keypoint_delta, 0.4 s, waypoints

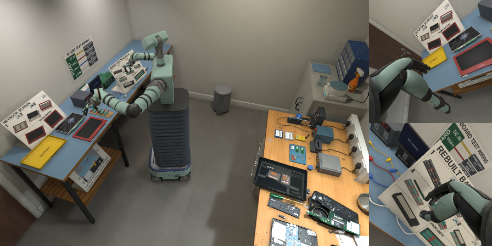R -574 1211 1983, 0 100 0, -94 0 33, 23, tips 13 22 104, 20 58 106, 5 57 105. L -664 1070 1206, 0 100 0, 100 0 3, 81, tips 13 10 103, 18 -89 104, 3 -89 105. Base. Camera 1413, -1 70 72, 100 2 0

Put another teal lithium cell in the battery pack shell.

R500500500495500501503500498t500500500i500500500m500499500 L500500500500500499500500499 B534600501
